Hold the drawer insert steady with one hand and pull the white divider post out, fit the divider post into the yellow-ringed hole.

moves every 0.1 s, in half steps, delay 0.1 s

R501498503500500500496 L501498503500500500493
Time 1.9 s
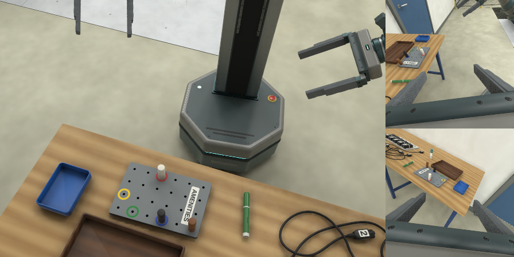C555 R446670453504547412402485487128e431689579 L581672419415552504503496600128e693676468

R507502492500496500500 L491502495
R515508473503492499491 L476508484500498500482
R528518446503484499500 L452516466498494499500
R539528418505478497491 L431526446498492499484
R549534398506472496500 L412532434498490499500
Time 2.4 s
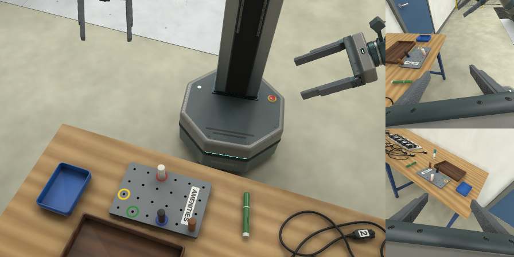C555 R449672447509548413403486482106e430688576 L576673416415552503501497600093e690677466

R555538387506468496491 L402536426498488499483
R558538384506466496500 L398538425498486499500
R560538385506464496489 L397536423496486499482
R562538385506464496500 L399538423496486499500
R562540385506462494490 L399538423496486499482
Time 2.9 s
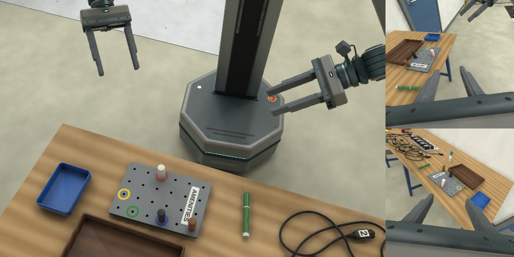C555 R460681424530552420409490460086e425686554 L556681400415553496493497600055e672681457

R562542385508462494500e531508357 L399544423498486499500
R562544385508462494493e543508354 L399544421498484499490
R561546387506464496500 L400548424498486499500
R559550387503472497493 L402550425496488499486
R556556390503476497500 L406556428496490501500
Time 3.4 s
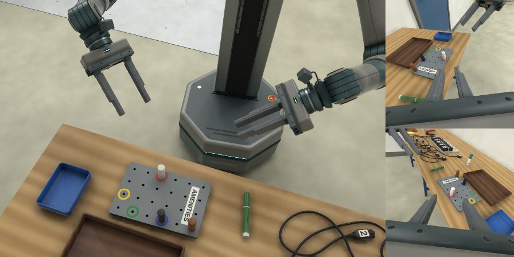C555 R471690400551554433422496437062e431687526 L535691384416553488485498599014e651683449

R555562394503480499494 L409562431496490501494
R550560403504480499500 L417562438
R546556414503482499500 L427558445498492499495
R537546432503486499500 L443546456498492499500
R528534452503490499500 L460534468
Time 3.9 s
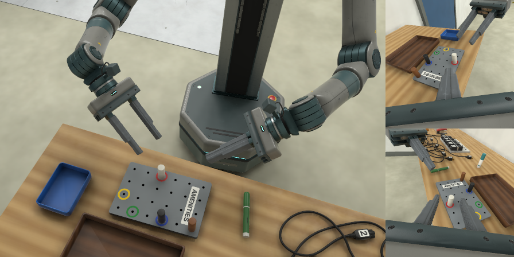C555 R481703379562555443432499426056e443686503 L517703370417553484480499598000e630682445

R518520470502494501500 L477520480
R511508487499496502497
R506502496499500502497
hold
hold
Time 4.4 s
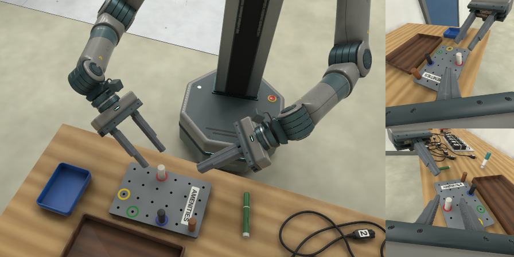C555 R484707374564555446435500424053e448684495 L513707367417553481478500598000e623681445

R503498503500500500500
hold
hold
R502496501
hold
hold
L503494503
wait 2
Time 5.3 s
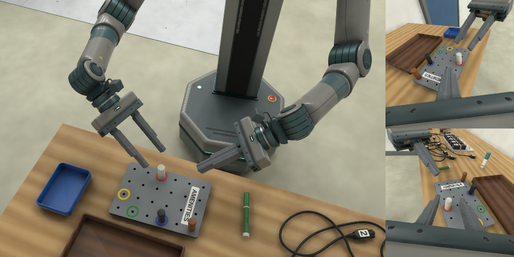C555 R484707374564555446435500424053e449684495 L513707367417553481478500598000e623681445

L503496503
hold
hold
R506504500 L494514500
R509512497 L484532499
R515524492 L472554495
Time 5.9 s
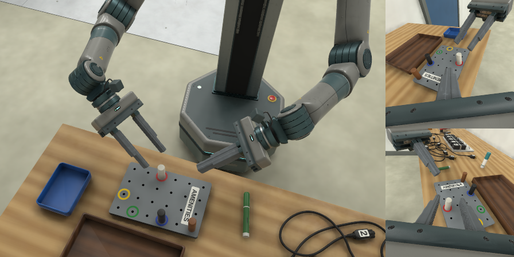C555 R484707374564555446435500424053e449684494 L512707367417553481478500598000e623681445

R518530489 L466564493
R521534488 L471560493
R521534488 L478550497
R520532490 L488536498
R520526492 L497530501
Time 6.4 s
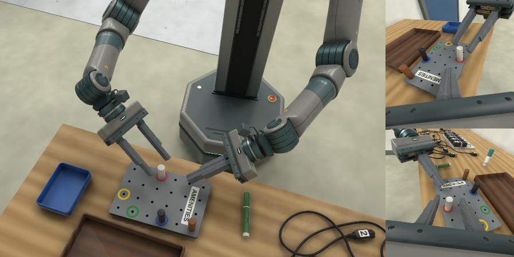C555 R487714371564555446435500424053e452685493 L506719365417553482478500598000e614681446

R515522492 L499526502
R513518492 L501526503
R511516493 L501526503
R510512495 L503532503
R506510496e516504488
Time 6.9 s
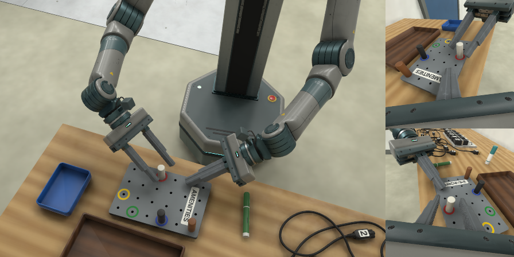C555 R490718370564555446435500424053e455686491 L506723365416551481478500598000e611682447

L503534503
hold
R501500498500500500460
R501500498500500500460
R501498498500500500460
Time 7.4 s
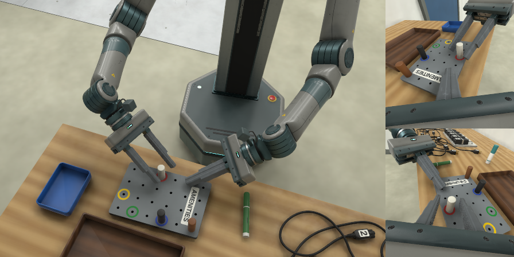C555 R491719369564555446435500424036e457687490 L506723365415550481478500598000e611682447

R502500501500500500478
hold
R502500501
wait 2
R502496501
R502494501
R502490501
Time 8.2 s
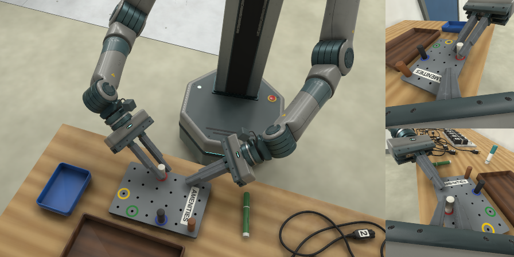C555 R490719369563555445435499424019e457687490 L506723365415550481478500598000e611682447

R502488501
R502486501
R502484501
R502482501
R502482501
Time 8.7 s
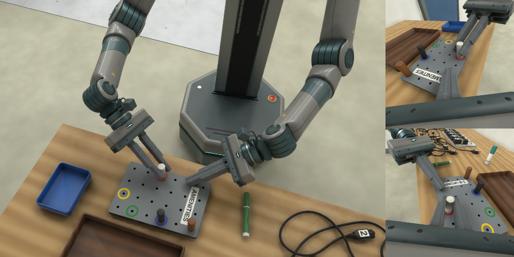C555 R490718369563555446435499424019e457687490 L506723365415550481478500598000e611682447

R502480501
R500482500
hold
R500492500
hold
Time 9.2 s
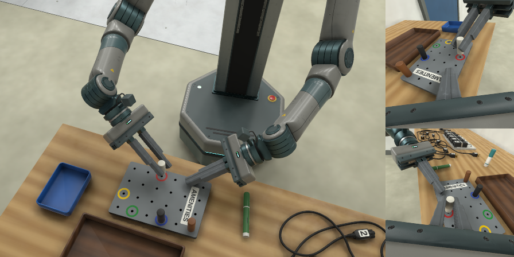C555 R491714369564555446435500424019e456686490 L506723365415550481478500598000e611682447

hold
hold
R484490491
R468482483500504500500
R441480468500516500500
R422488456500528500500
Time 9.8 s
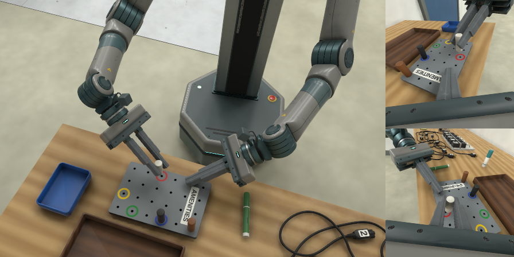C555 R488712368563555445434500424019e455685489 L506723365415550481478500598000e611682447

R406496447500540500500
R401498443500544500500
R409502450500542500500
R425506459500536500500
R450516473
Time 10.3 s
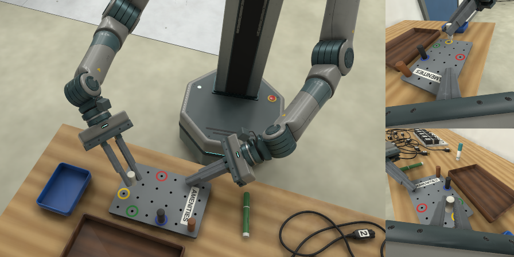C555 R470711358547555431417500444019e453681488 L506723365415550481478500598000e611682447

R473524485499512502500
R490522493
hold
hold
hold
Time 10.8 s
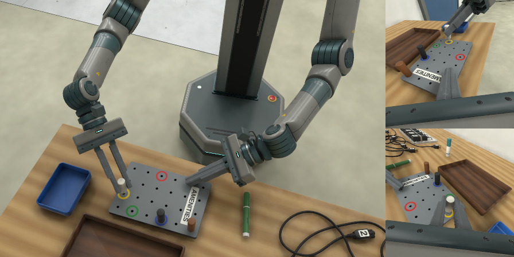C555 R465715355541555427413500450019e453681487 L506723365415550481478500598000e611682447

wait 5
R501510498
R501518496
R501524496
R501524498
R500524500502500501500
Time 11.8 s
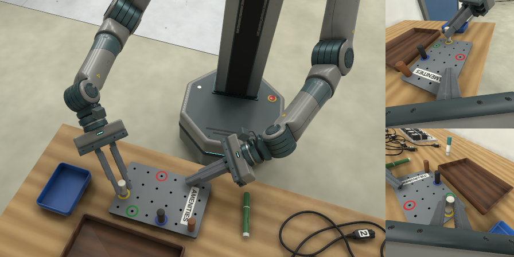C555 R465717355541555427413500450019e454681487 L506723365415550481478500598000e611682447

R501530498
R503532499504500501500
R502536501
hold
R502528501
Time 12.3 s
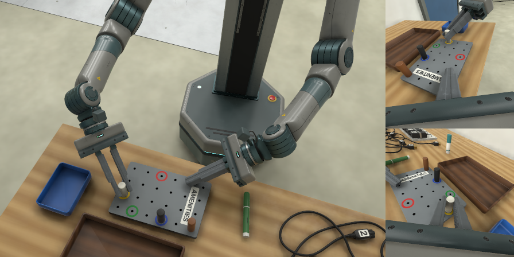C555 R465719355541555427413499450019e455681486 L506723365415550481478500598000e610682447

hold
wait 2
R502516501e509504497
R502504501502500501500
R503500499
R503496499
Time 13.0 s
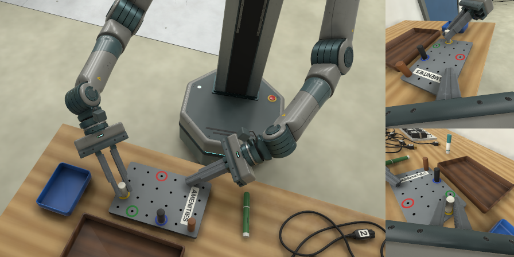C555 R465719355541555427413499450019e456682486 L506723365415550481478500598000e610682447

hold
hold
hold
R503500499
R503502499501500498525
hold
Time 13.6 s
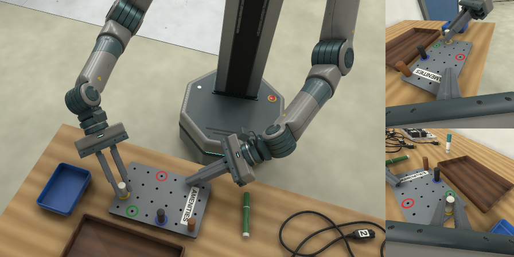C555 R465719355541555427413499450019e456682486 L506723365415550481478500598000e611682447

hold
R500504500
R499500502 L504530501
R496492507 L504518501
R492480512 L506502502e498498499
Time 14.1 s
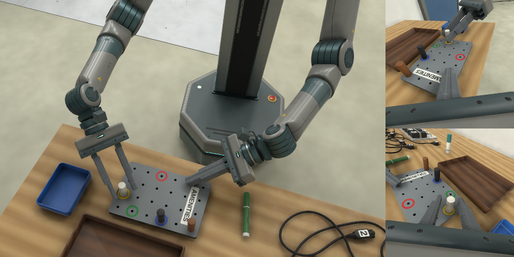C555 R465719355541555428413500450044e456682486 L506723365416550481478500598000e611682447

R486462523 L513480504
R483446532500500500504 L521456507
R482430544 L535426509
R479424552498500499511 L546408515499500497530
R475430557 L560406517
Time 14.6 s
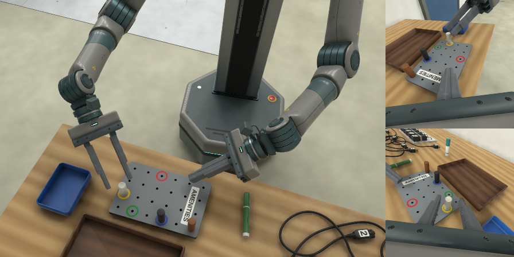C555 R461711360541555428413500451059e450682492 L509716366417553481478500597002e616682447

R474438555498498499508 L564412516500500500540
R476448549500498500500 L565426514
R480458542500498500503 L560440515501502503512
R485468533 L548456513
R490476524 L536468512
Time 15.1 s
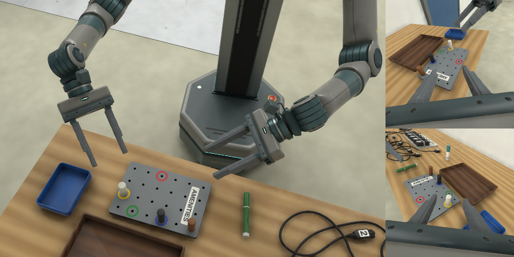C555 R456699370541555427413500451070e441681501 L521700368417553481477500597069e631681445

R495486515500500500500 L523482507500500500500
hold
hold
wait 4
R504496506
R504494506
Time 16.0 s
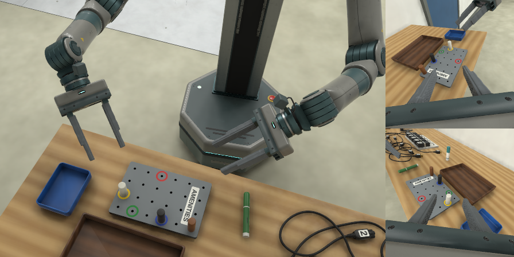C555 R455697372541555427413500450070e438681503 L524697369417553481477500597069e635680445

hold
hold
hold
hold
hold
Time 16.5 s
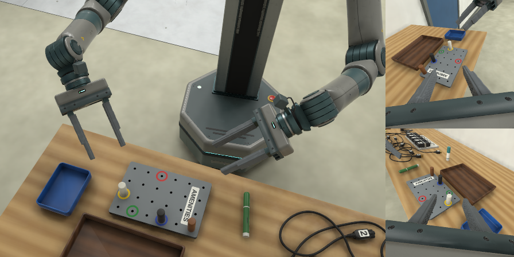C555 R455697373541555427413500450070e438681504 L524697369417553481477500597069e635680445

hold
hold
hold
hold
hold
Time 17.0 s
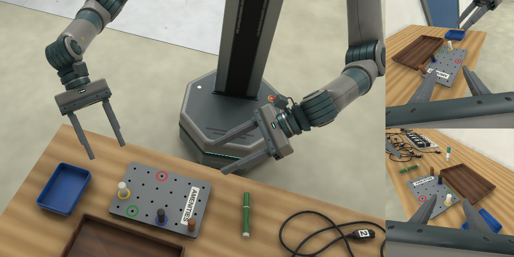C555 R455697372541555427413500450070e438681504 L524697369417553481477500597069e635680445

done
